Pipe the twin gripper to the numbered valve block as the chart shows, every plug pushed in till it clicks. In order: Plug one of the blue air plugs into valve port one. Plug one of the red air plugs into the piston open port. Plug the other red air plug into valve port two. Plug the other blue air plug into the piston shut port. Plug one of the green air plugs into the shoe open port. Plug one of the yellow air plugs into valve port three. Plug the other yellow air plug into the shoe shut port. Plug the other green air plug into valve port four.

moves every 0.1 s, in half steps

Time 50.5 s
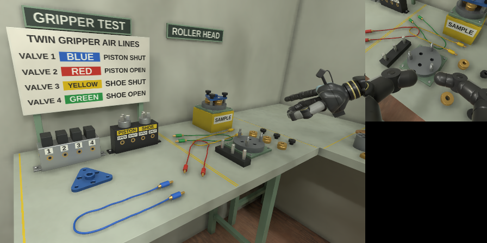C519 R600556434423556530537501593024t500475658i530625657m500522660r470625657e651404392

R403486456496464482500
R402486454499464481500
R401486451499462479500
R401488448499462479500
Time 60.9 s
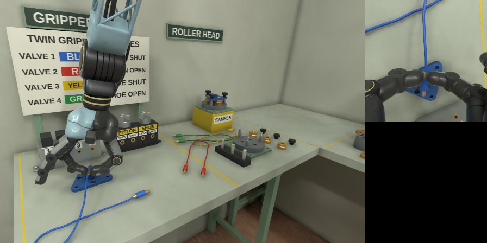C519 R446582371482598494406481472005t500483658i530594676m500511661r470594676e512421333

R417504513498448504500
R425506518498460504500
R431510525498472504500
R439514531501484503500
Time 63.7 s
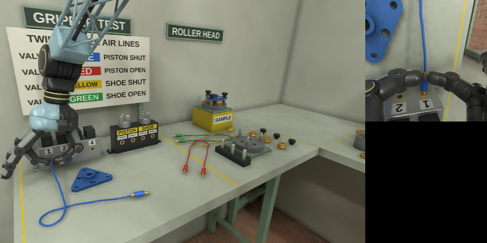C519 R416585385484598486420479444005t500483658i530594677m500511661r470594677e508454343

R493498514t500511494m500482488
R493500514t500512493m500480486
R490498515t500513492m500478485
R487498516t500514492m500477484
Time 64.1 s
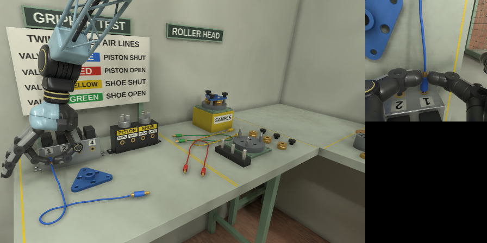C519 R415585387485598486420479444005t500483658i530595676m500511661r470595676e508457343

R486496518t500514491m500478485
R490498515
hold
hold
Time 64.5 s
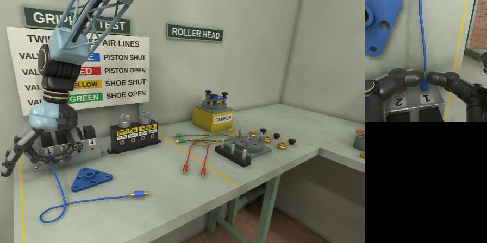C519 R415585388485598486420479444005t500483658i530595676m500511661r470595676e508458344

R493498510
R497498505
R500498500e494494490
R502498496e496492491
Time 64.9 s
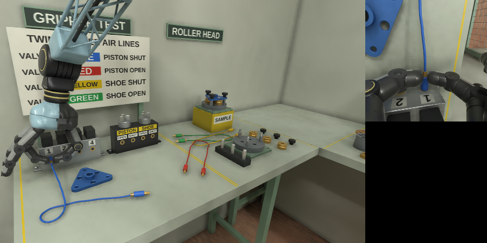C519 R415585388484598486420479444005t500483658i530595676m500512661r470595676e508457343

hold
Rt500513492i500499500m500479486r500499500
hold
R501498498t500514491m500477484
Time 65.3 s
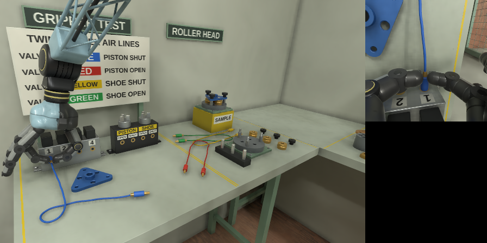C519 R415585388484598486420479444005t500483658i530594676m500511661r470594676e508456343

Rt500511494m500482489
R501500498t500504498m500494497
R500500500t500499500m500501500
hold
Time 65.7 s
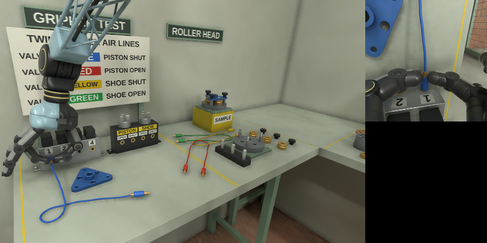C519 R415585387484598486420479444005t500483658i530594676m500512661r470594676e508457343

Rt500499500m500501500
Rt500498500m500501500
Rt500496500i500502499m500504500r500502499
Rt500492500i500512495m500509499r500512495
Rt500492499i500516491m500510499r500516491
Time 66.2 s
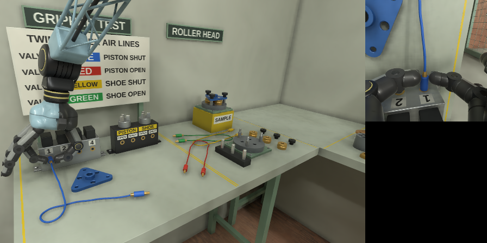C519 R415585387484598486420479444013t500479658i530597675m500516661r470597675e508457343

Rt500495500i500520488r500520488
Rt500499500i500518488m500503500r500518488
Ri500515490r500515490
Ri500509493r500509493
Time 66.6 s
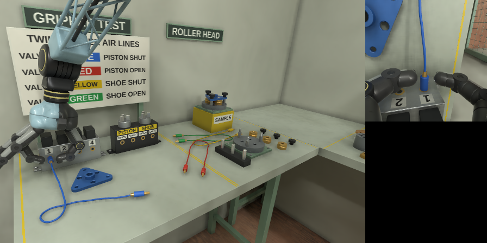C519 R415585387484598486420479444024t500475658i530620661m500523660r470620661e508457343

hold
Ri500502498r500502498
Ri500504496r500504496
R504496497
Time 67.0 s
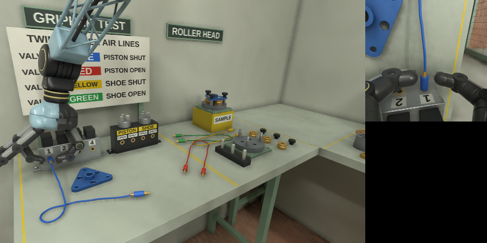C519 R415585387484598486420479444024t500475658i530622660m500523660r470622660e508457343

R512484490
R524470485i500503497
R543466491500494500500r500505496
R558470501500484500500
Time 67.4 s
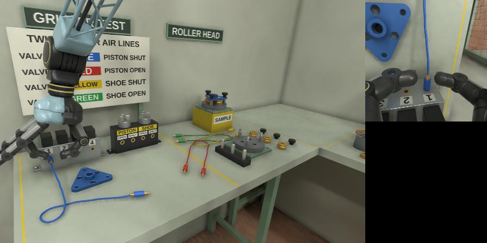C519 R421580386484598486422479441024t500475658i530621660m500523660r470624658e509446342

R564480511499470497500r500503497
R563490513499458497500i500503497
R570498514501446498500
R578500516500438500500
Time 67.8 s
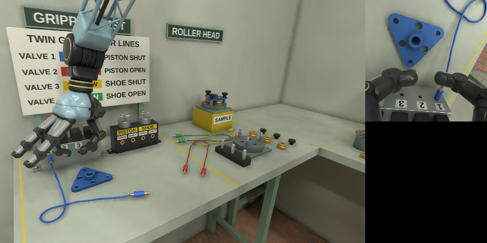C519 R435578388490598483445480419024t500475658i530620661m500523660r470625656e514437348

R585498519500434500500i500503497e527474534
R588500521498432499500
R587502518500430500500i500503497
R589502519500430500500i500503497
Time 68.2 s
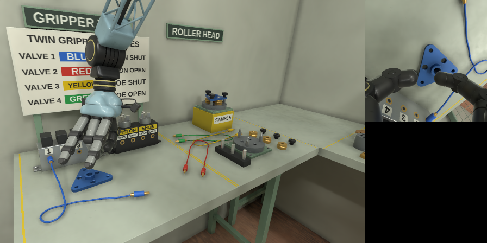C519 R454578392498598480490480402024t500475658i530618662m500523660r470625656e521430356

R589500519501430498500i500503497
R588500521501430498500i500503497
R588500521500430500500i500503497
R590500522500432500500i500504496
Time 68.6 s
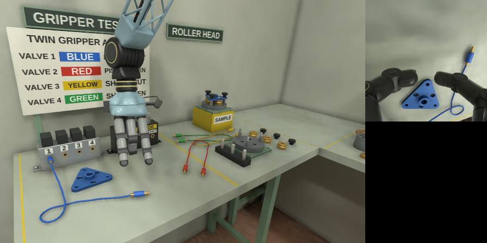C519 R472578396507598483539481410024t500475658i530616665m500523660r470625656e528425362

R589500519500432500500e556476549
R587502518500432500500i500506495e572480565
R587500523500432500500e582486572
R584500521500434500500e584490568
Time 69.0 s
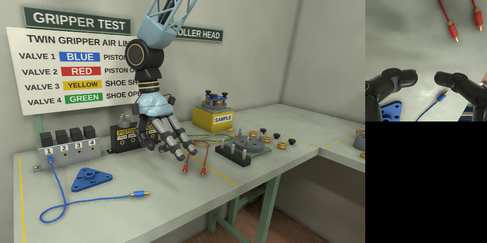C519 R491578401514598489578482440024t500475658i530617663m500523660r470625656e542420374

R571500515500442500500i500505496e578494559
R561502513500452500500i500505496e576504558
R556504513498458499500i500505496e587516563
R556508513497464501500i500505496e597526569
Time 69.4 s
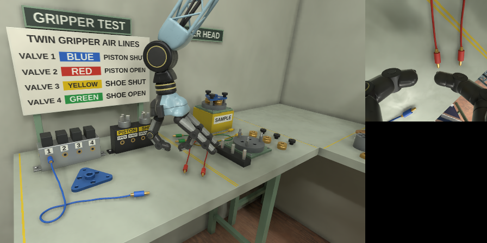C519 R504579403517598495594482471024t500475658i530622659m500523660r470625656e560420387

R551516511499472502500e583530557
R537524508e547530536
R521526504500496500500
R506514501i500502498
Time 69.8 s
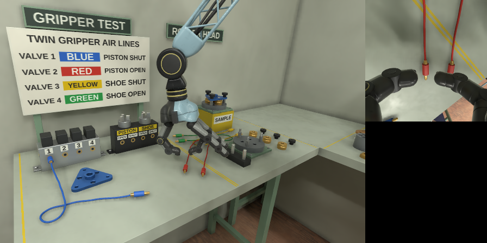C519 R511584405517599496597483480024t500475658i530623659m500523660r470625656e571426395

hold
hold
hold
R503512499501496498500i500503497e502514505
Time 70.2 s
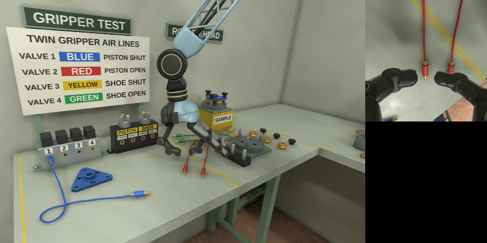C519 R511584405517598496596483480024t500475658i530623659m500523660r470625656e571426395

R504524500501492498500e505528512
R504534500500490500500e508536515
R504532502500490500500e510532514
R504530500e503530511
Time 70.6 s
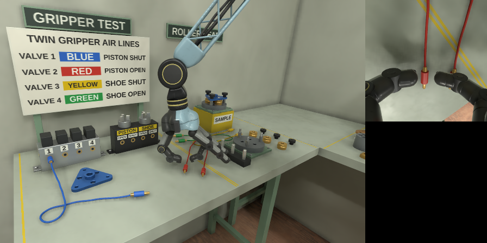C519 R512590405518598497597482487024t500475658i530622659m500523660r470625656e572433398

R505526503502498501500
R504522500
R502516496
R500508496
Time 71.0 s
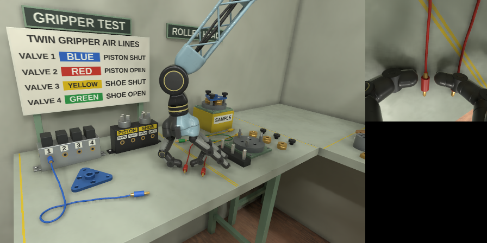C519 R512594405517598498598483487023t500476657i530622659m500523660r470625656e572436399

hold
hold
R501500498
R501496498t500500501i500502498m500498500
Rt500504501m500495500
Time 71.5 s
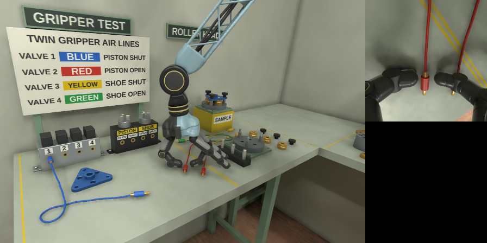C519 R512594405517598498598483487022t500476658i530622659m500522660r470625656e572435399

hold
Rt500505500m500495500
Rt500504500m500495500
Rt500503500m500495500
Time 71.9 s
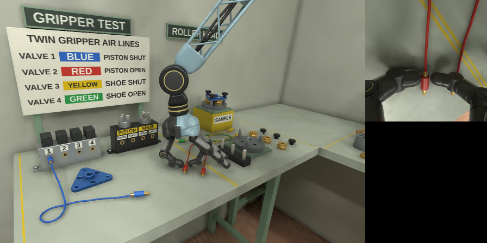C519 R512594405517598498598482487011t500481658i530621660m500516660r470625656e572435399

Rt500503500m500495500
Rt500504500m500495500
Rt500504500m500495500
Rt500501498m500496498r500499501
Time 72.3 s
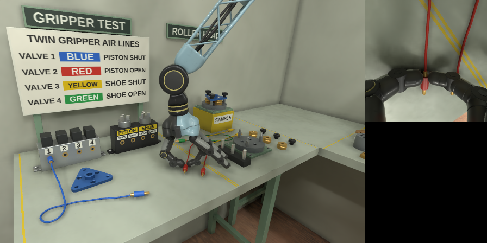C519 R512593405517598498598482487006t500483659i530621660m500512661r470625656e572435399

Rt500502498i500501499m500495497r500496504
Rt500504497i500500499m500493496r500494505
Ri500499500
R500498500i500499500m500493497
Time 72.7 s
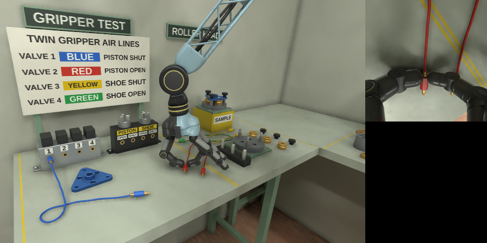C519 R512594405517598498598482487006t500483658i530617664m500512660r470619661e572435399

Rt500506497i500501499m500492496r500495504
R500494500i500501499m500491495r500493505
R500488500i500501500m500490495r500492506
R500480500t500507496i500499501m500489494r500492505
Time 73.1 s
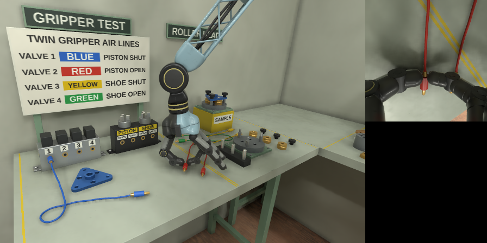C519 R512592405517598498598482487006t500483658i530614666m500512660r470612667e572434399

R501476498i500498502r500492505
R501484498t500508496i500496503r500492505
Ri500496503r500492505
Ri500496503r500492505
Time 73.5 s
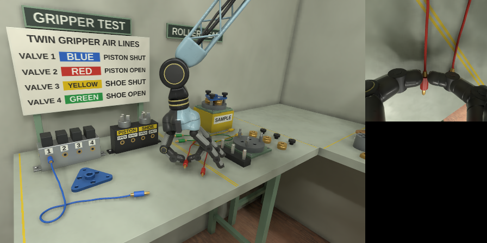C519 R512589405517598498598482487005t500483659i530610669m500512661r470603673e573432398

Ri500497502r500493504
R500498500
R498496499
R490482502500502500500
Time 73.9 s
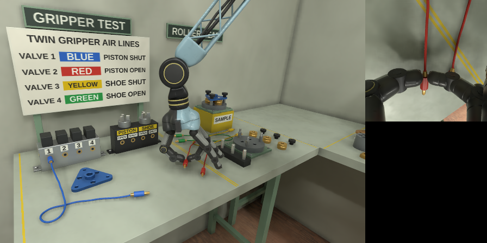C519 R512589405518598498598482487005t500483659i530606672m500512661r470597676e573432398

R479468501500506500500
R462464503500520500500
R449474503500534500500
R435484504500548500500m500487492r500499500
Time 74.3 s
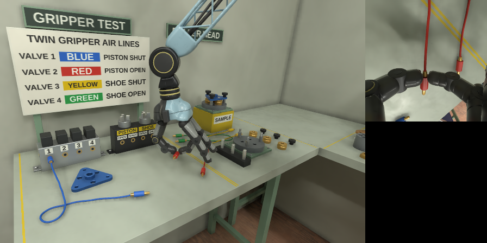C519 R504582405517598495594483470005t500483659i530606672m500512661r470597676e571429397

R427488502499556497500t500509495m500485491
R433488503497562494500t500511494m500483490r500499500e467534494
R443490502493566492500t500512493m500481488r500498500
R458496503489566490500t500514491m500479486
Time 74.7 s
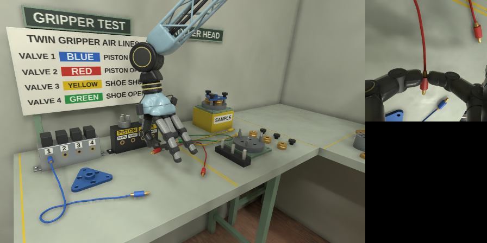C519 R491580406517597484570477432005t500483659i530606672m500512661r470595676e564436395

R467498503485566490500m500478485
R470498500482566491500t500515491m500477485
R474498502481568493500
R474498502480566494500
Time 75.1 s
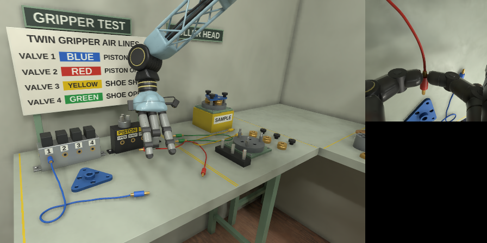C519 R484580406510593465528464411005t500483659i530606672m500512661r470594676e562444396

R471500503479566498500
R472500501478566500500
R473500504478568502500
R474500502479568505500
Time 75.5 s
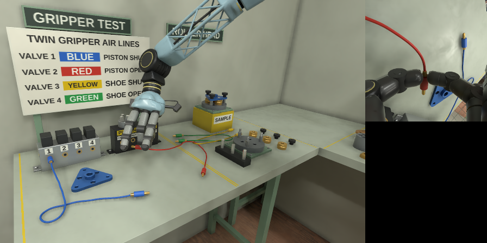C519 R478579406490586451485450415005t500483659i530606672m500511661r470594676e568451400

R472502501482568509500
R473504500483566511500
R475504500484566514500
R479508505485562515500
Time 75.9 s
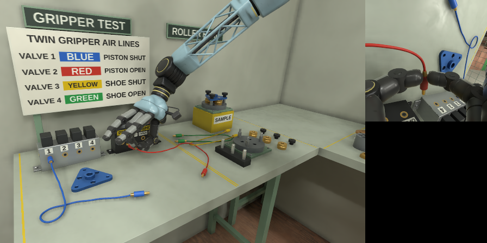C519 R471580406460579453453438437005t500483659i530606672m500511660r470594676e580453405

R483512507488554514500
R482514513492546511500
R478514520494536511500
R475516527496520507500
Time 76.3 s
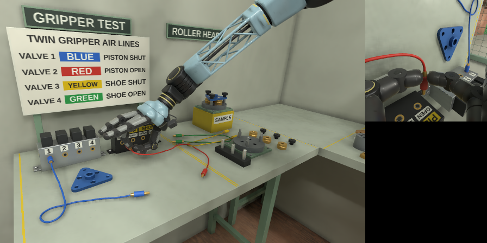C519 R467583410442572462441431457005t500483659i530606672m500511660r470594676e589457408

R475516530500508504500
R483510520t500514491m500479487r500500501
Rt500510494i500501499m500485491r500498501
Rt500508495m500489494
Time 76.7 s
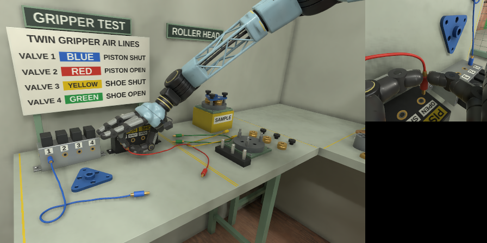C519 R464585414441572463441431458005t500483659i530604673m500511661r470594677e588462408

Rr500499501
R500500500r500501500
R500500504504500493500i500505497
R498500508507500486500
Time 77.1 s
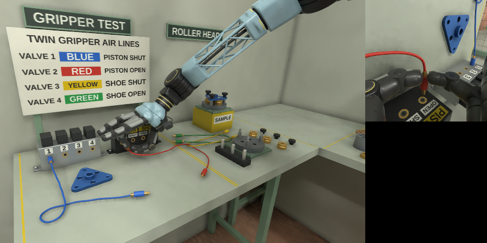C519 R464585415443574465439433457005t500483659i530603673m500512661r470594677e587460408

R496498507509500482500m500488493r500501499
R498498508509500482500t500510494i500503498m500485491
R496496512t500508495m500488493r500500499
R494496511
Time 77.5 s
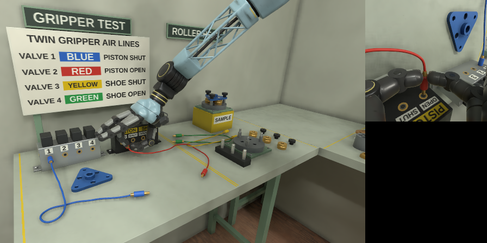C519 R463585417450581468434441454005t500483659i530606672m500511661r470594676e578453405

R495502509501500498500m500489493
R493502505r500501500
R492504503
R492504503
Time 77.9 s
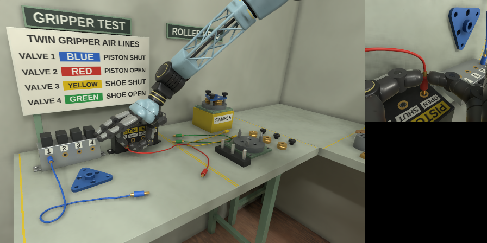C519 R462585418451581468433441454005t500483659i530606672m500512661r470595676e576454404

hold
R496500503
R497500505
R496500507501502503500
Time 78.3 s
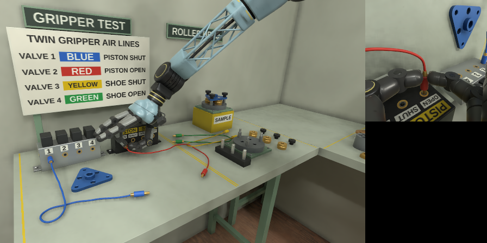C519 R461585418450581468434441454005t500483659i530606672m500512661r470595676e576455404

R496498507502506510500t500509495m500486492
R499498506503510520500t500510494m500484491
R502498505502514526500t500512493m500482489
R500498504500514525500t500513492m500480487
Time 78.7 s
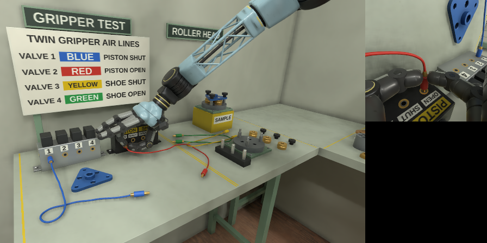C519 R461585419438574473439434457005t500483659i530606672m500512661r470594676e585458407

R499498506497506514500t500514491m500478486
R497496510494500503500t500515490m500477484
R494498511494498499500
R494498512m500477485
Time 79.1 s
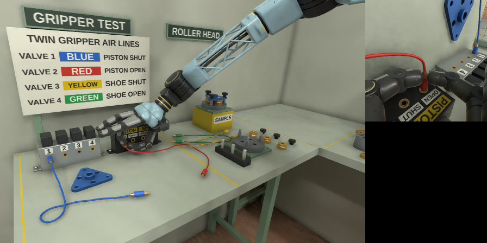C519 R461585419436571471441431459005t500483659i530606672m500511661r470594676e589463409

R493498514500500500500
R491498518
R490498520
R491498518
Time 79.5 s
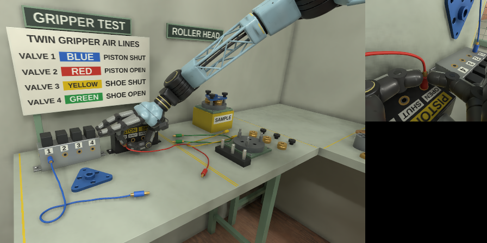C519 R460585421437571471441431459005t500483659i530606672m500511661r470594676e588464408

hold
hold
R494498511
R496498507
R500498504
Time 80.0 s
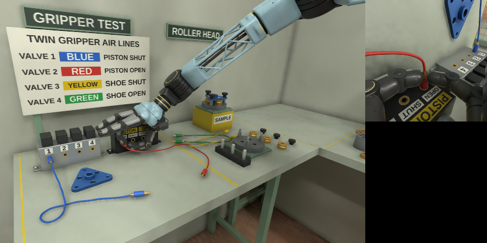C519 R460585421436571471441431459005t500483659i530606672m500511661r470594676e588464408

R502498501
hold
hold
hold
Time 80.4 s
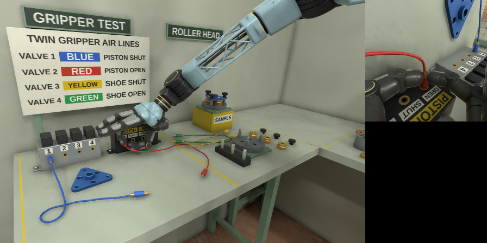C519 R460585421436571471441431459005t500483659i530606672m500511661r470594676e588463408

R502500501
R503500499
R504500497
hold
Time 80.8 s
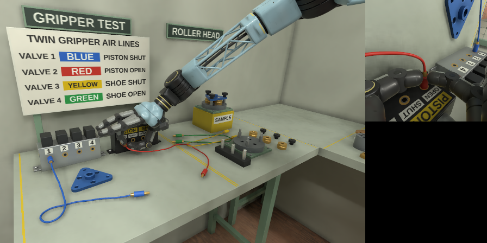C519 R460585421436571471441431459005t500483659i530606672m500511661r470594676e589463408

hold
hold
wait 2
Rt500508495i500501499m500488493
R501500498t500501500i500501500m500499500
